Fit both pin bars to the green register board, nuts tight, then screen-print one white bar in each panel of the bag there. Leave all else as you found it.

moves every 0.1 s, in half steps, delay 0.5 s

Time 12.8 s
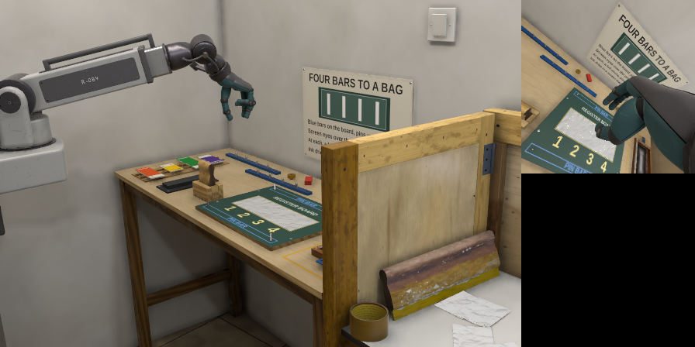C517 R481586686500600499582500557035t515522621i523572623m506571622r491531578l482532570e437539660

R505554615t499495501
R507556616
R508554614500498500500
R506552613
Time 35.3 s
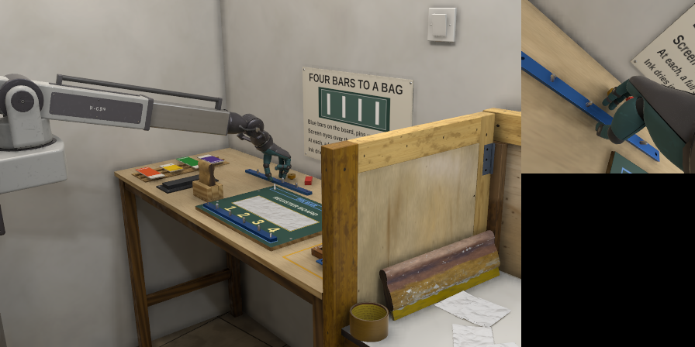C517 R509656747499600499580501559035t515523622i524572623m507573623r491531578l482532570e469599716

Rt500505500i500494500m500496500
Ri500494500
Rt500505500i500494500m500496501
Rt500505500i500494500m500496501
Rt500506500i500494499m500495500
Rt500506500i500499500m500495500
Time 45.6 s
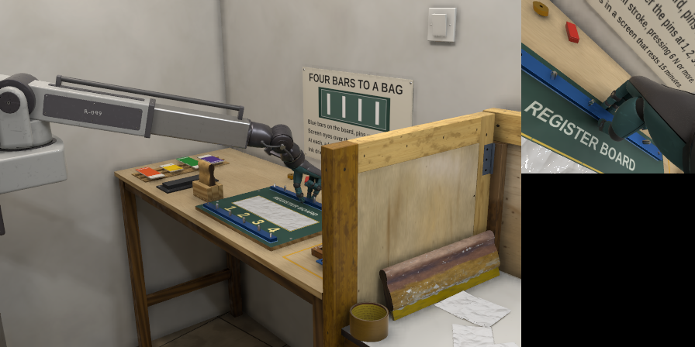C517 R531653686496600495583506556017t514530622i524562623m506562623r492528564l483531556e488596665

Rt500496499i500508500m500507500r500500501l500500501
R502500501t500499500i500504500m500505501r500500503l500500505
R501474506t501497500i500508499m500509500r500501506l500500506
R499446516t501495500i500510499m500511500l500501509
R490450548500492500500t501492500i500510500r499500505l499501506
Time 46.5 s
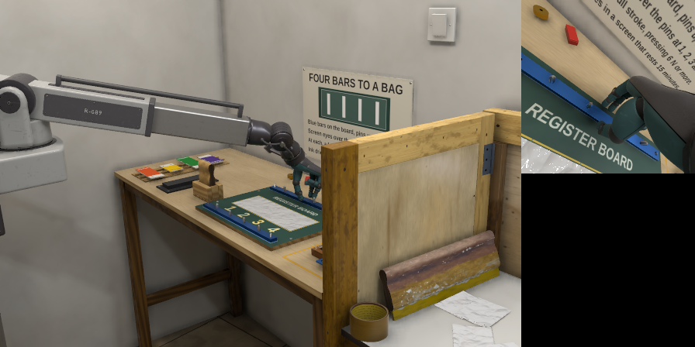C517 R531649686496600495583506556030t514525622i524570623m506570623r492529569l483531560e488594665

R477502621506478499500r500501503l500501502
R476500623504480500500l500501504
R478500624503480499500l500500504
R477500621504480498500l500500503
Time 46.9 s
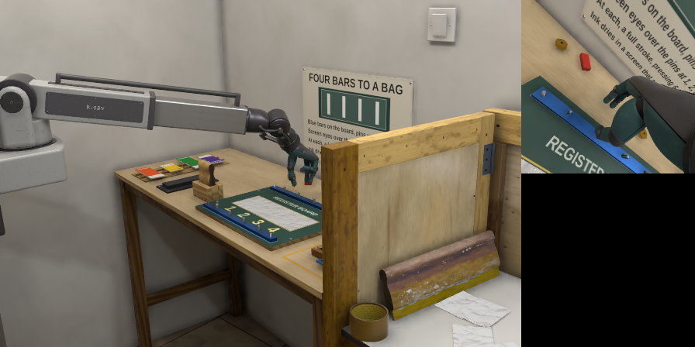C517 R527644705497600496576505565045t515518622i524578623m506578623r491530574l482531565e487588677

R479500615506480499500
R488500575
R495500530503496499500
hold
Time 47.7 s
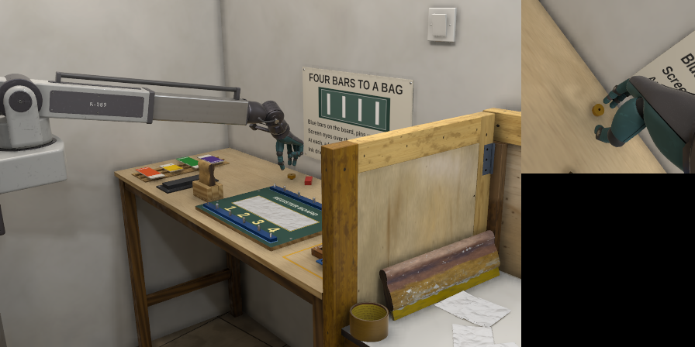C517 R518644751500600499556501583045t515518622i524577623m506578623r491531578l482532570e485589714

hold
hold
hold
R514518516500498500500
R523536531
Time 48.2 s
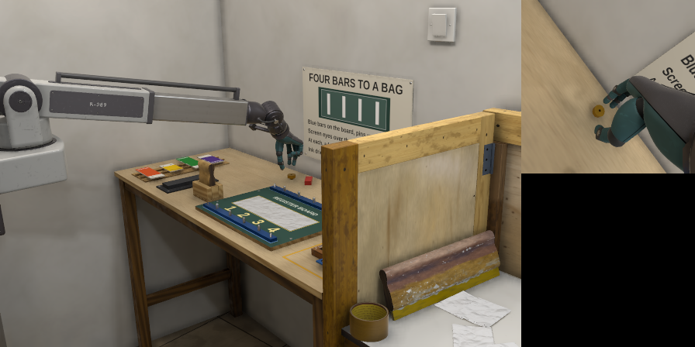C517 R518644751500600500556500583045t515518622i524577623m506578623r491531578l482532570e484590714

R521550527
R510552514
R504540505500500500500
R502526501
R501510498
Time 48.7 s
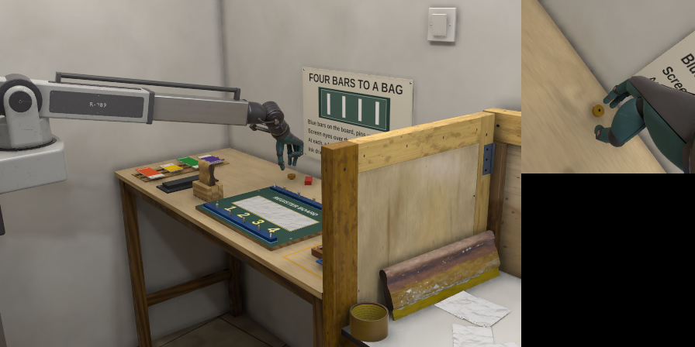C517 R520647753500600500556500583045t515518622i524577623m506578622r491531578l482532570e487593717

hold
R501504498t500500501m501500501
hold
Ri500498500
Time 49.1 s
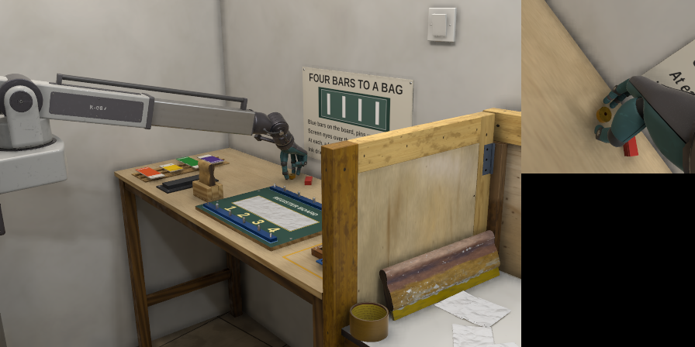C517 R522656756500600500555500583045t515518622i524577623m506578622r491531578l482532570e489600719

R500502500t499504500i500495500m500496500
R500498500m500495500
Rt500505500m500494500
Rt500504500i500497500m500494500
Rt500504500i500497500m500494500
Rt500504500i500497500m500494500
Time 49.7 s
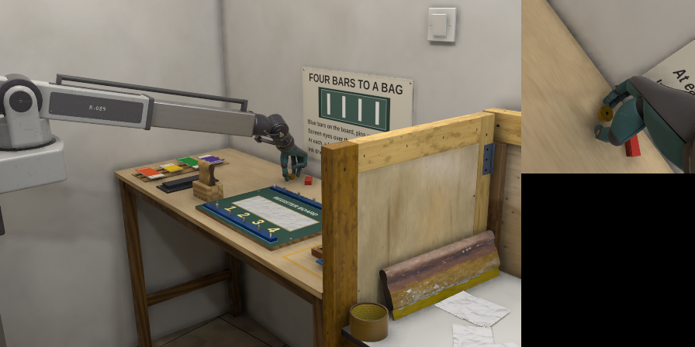C517 R522656756500600500556500583044t516518622i524576623m506578623r491531578l482532570e489600719

Rt500504500i500497500m500494500
Rt500505500i500497500m500494500
Rt500505500m500497500
Rt500500499i500497500m500500499
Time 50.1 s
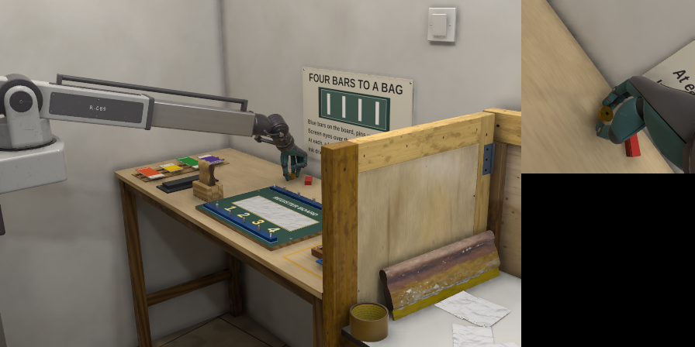C517 R522656756500600500555500583033t515523622i524571623m506571623r491531578l482532570e489600719

R501500498t500499499i500497500
Ri500497500
Rt500508499i499500500m500496499
Rt501517496i499497499m500492498r500499497l501500497
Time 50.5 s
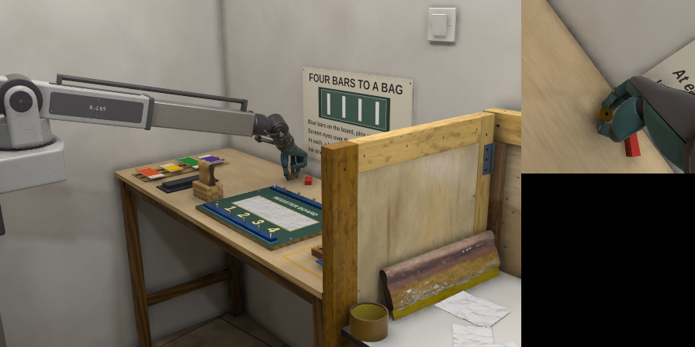C517 R522656756500600500555500583025t515527623i524567623m506565624r491531578l482532570e489600719

R500496500t502523493i499493498m499489496r500499496l502499496
R500472500i499490497m499488495r500499496
R500446500t502520493m499487495r500499496l502499496
R495438492r500499496l501499496
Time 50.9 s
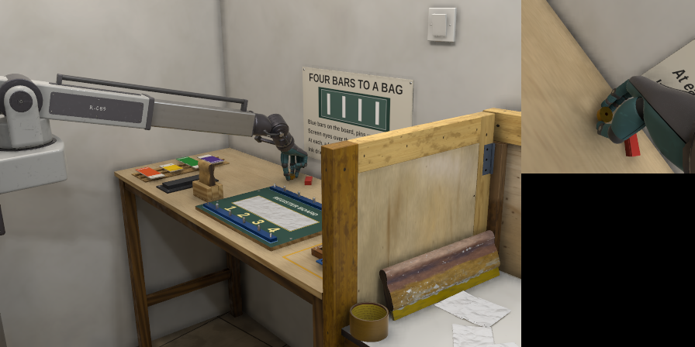C517 R522656756500600500555500583025t515525622i524565623m506565623r491531578l482532570e489600719

R485446483i498490498r500499496l501499496
R469466466m500489496r500499496l501499496
R456484450r500499496l501500497
R447494442
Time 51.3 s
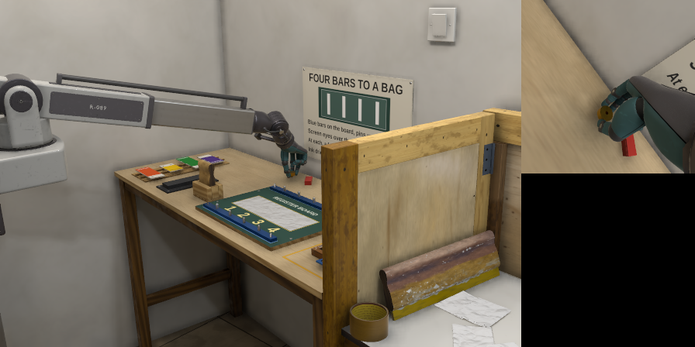C517 R522652756500600500555500583021t515529622i524566622m506564623r492530575l483531566e489598719

R447498442r500499496l500500498
R465500461
Rr500500496l500501498
hold
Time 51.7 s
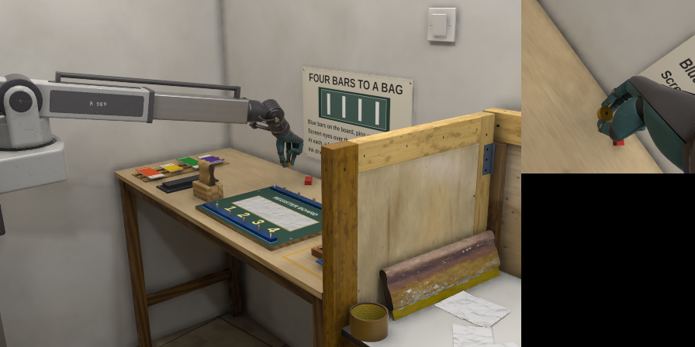C517 R517643751500600500556500583021t515529622i523566623m506564623r492529571l484530561e485589715

R502500501499500502500
Rr500501497
B501499500
B508495500
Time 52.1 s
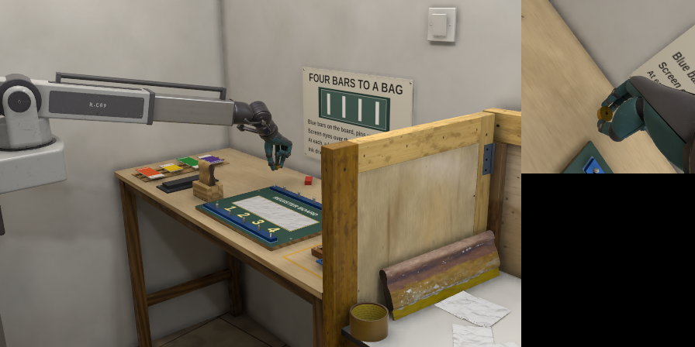C517 R508642741500600500556500583021t515529622i523566623m506564623r492528567l483530558e474588705

B520487500
B531479500
B534478500
B528482500
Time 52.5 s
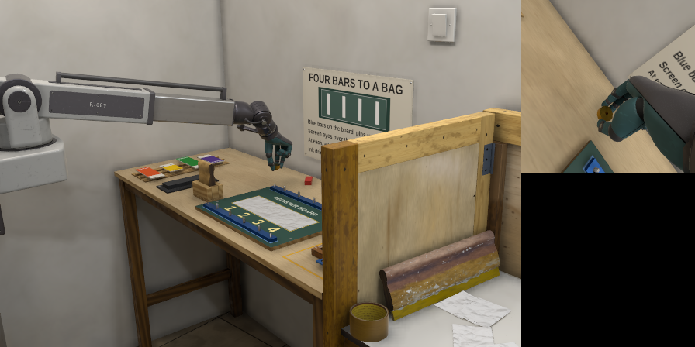C517 R508642741500600500556500583021t515529622i523566623m506564623r492528565l483531557e475587705

B514490500
hold
hold
hold
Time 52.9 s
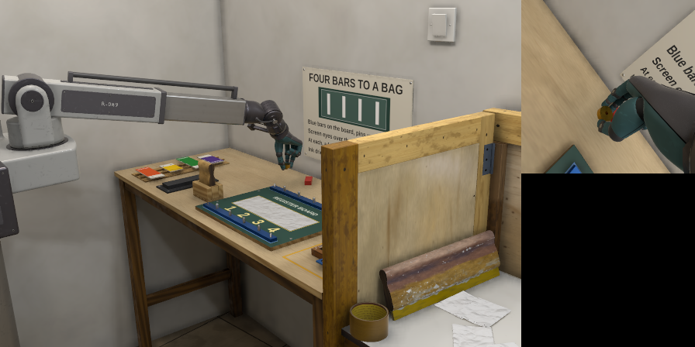C517 R523643741499600500556501583021t515529622i523566623m506564623r492529564l483531556e489588705

hold
hold
hold
hold
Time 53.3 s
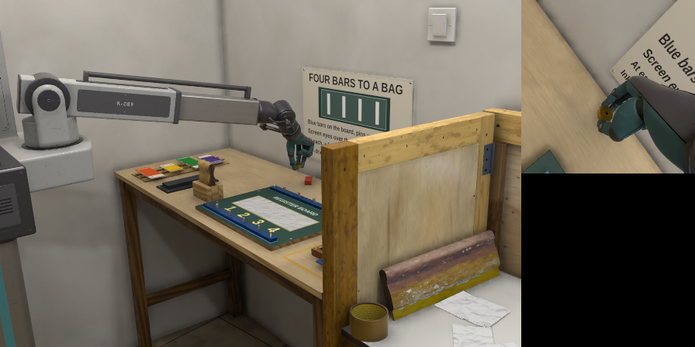C517 R526642741499600500555500583021t515529622i523566623m506564623r492529564l483531556e493587705

R487500487500466500500
R475500472500430500500
R471500467502416501500m499488495
R471500467502414501500
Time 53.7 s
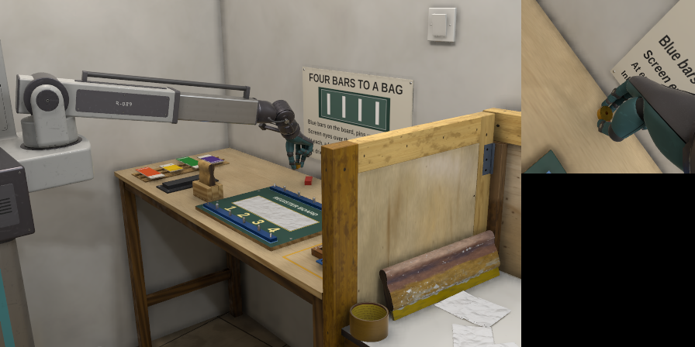C517 R526642741500600500556500583021t515529622i523566623m506564623r492529564l483531556e492587705

R469500466502412501500
R470498465499412502500
R471498467499414502500
R471500467501416503500
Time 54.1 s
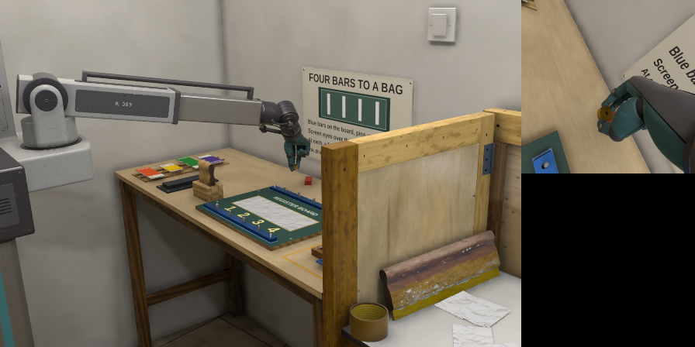C517 R522642737500600499519501598021t515529622i523566623m506564623r492529564l483531556e498588699

R471500467501414503500
R471498467499414502500
R471498467499416502500
R473502468499414502500
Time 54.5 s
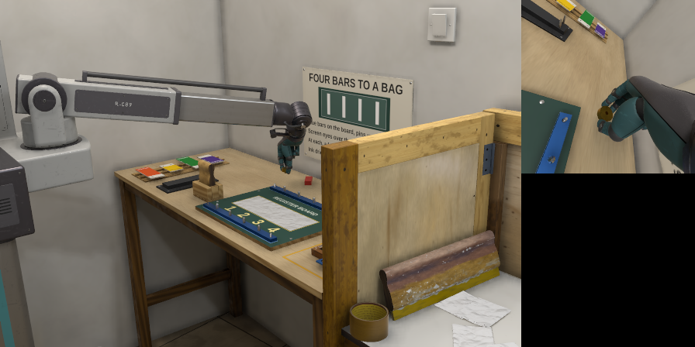C517 R515642730501600500457501590021t515529622i523566623m505563623r492529564l483531556e507588698

R479514477499414502500t501520493
R488524485496420502500
R494518494496448502500
R499506497499480502500
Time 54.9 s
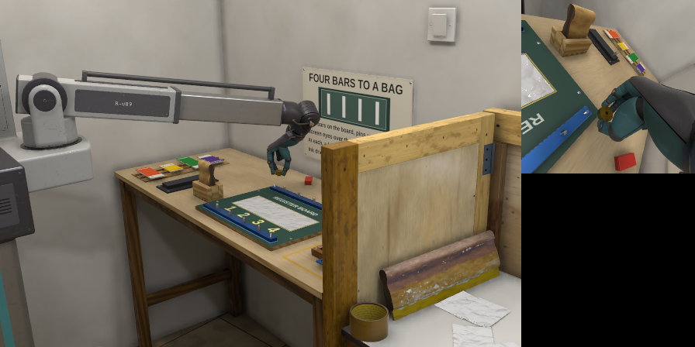C517 R510642724501600501417501555021t515529622i523566623m505563623r492529564l483531556e512588701

hold
hold
R502502501
R505504503
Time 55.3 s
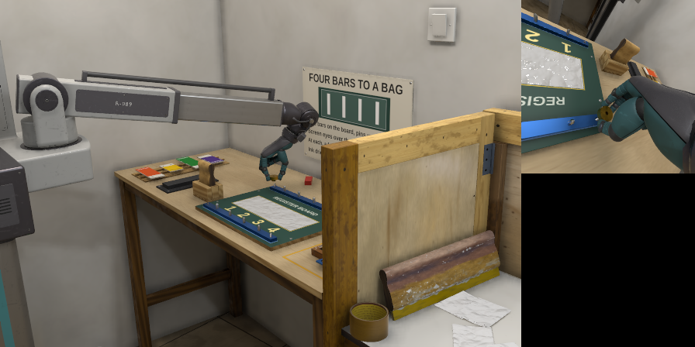C517 R506646720500600500400500500021t515529622i523566623m505563623r492529564l483531556e512591711

R505506503
R505506503
R502508501
R500510500
hold
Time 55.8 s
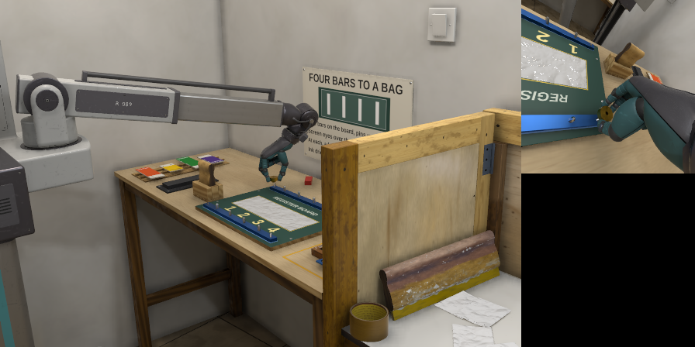C517 R506646719500600500400500496021t515529622i523566623m505563623r492529564l483531556e512592713

R502502501
hold
hold
R500504500
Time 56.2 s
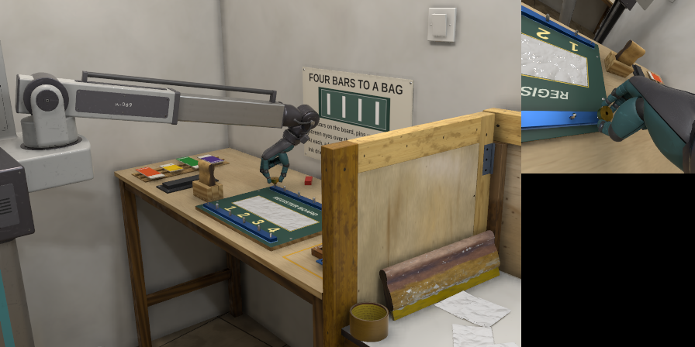C517 R506648720500600500400500496021t514529622i523566623m505563623r492529564l483531556e513594714

R500510500500504500500
R500508500500518500500
R500502500500534500500
R500502500500554500500
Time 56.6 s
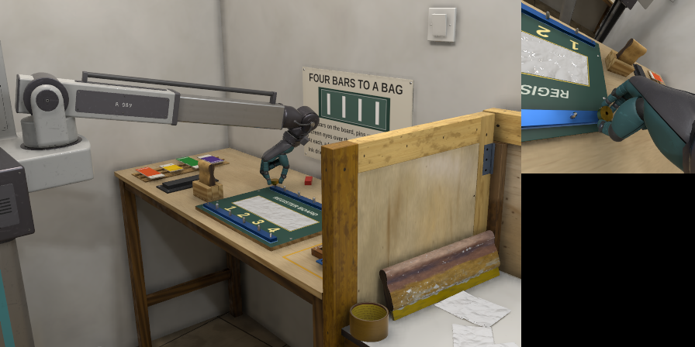C517 R507649720500600500400500496021t514529622i523566623m505563623r492529564l483531556e513594714

R501502498500572500500
R501502498500580500500
R501502498500582500500
R500502500501582498500
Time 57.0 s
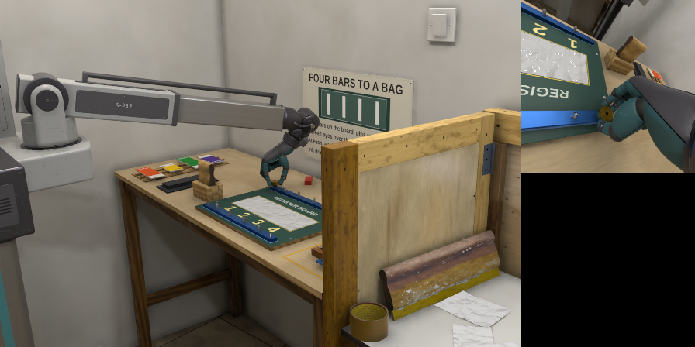C517 R506650720500600500400500505020t514529622i523565623m505563622r492529564l483531556e513595711

R500502500501582498500
R498502499501582498500
R498502499500582500500
R498502499500582500500
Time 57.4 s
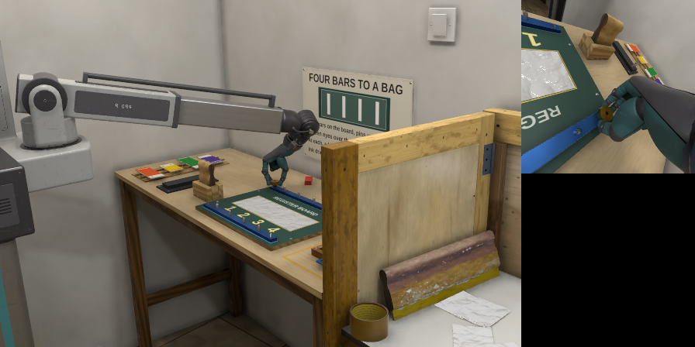C517 R507650720500600500416500554020t514529622i523565623m505563622r492529564l483531556e509595698

R499502497501582498500
R498502499501580498500
R498502499500580500500
R498502499500566500500
